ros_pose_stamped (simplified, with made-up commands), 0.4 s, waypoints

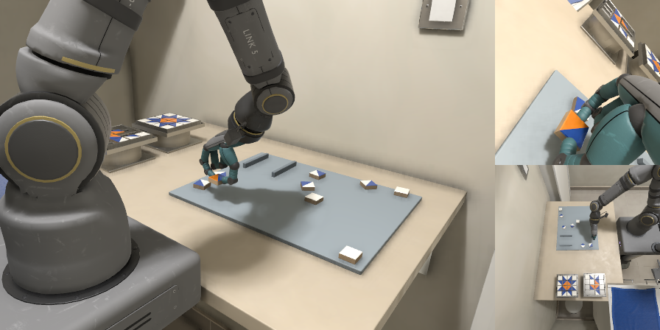R 377 56 45, 0 0 -100, 9 100 0, 12, tips 15 22 90, 15 56 92, 5 37 53. Base. Camera -130 -400 346, 74 57 -36, 62 -78 3
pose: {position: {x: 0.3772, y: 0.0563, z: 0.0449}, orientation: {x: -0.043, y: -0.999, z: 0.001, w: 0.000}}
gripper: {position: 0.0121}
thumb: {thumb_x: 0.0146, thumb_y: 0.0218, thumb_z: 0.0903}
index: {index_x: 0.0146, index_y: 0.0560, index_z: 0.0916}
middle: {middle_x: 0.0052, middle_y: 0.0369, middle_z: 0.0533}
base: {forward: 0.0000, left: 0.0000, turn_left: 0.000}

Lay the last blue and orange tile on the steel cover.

pose: {position: {x: 0.4249, y: 0.2190, z: 0.0836}, orientation: {x: -0.020, y: -1.000, z: 0.001, w: 0.000}}
gripper: {position: 0.0000}
thumb: {thumb_x: 0.0146, thumb_y: 0.0265, thumb_z: 0.0881}
index: {index_x: 0.0156, index_y: 0.0501, index_z: 0.0897}
middle: {middle_x: 0.0052, middle_y: 0.0369, middle_z: 0.0532}
base: {forward: 0.0001, left: 0.0001, turn_left: -0.001}
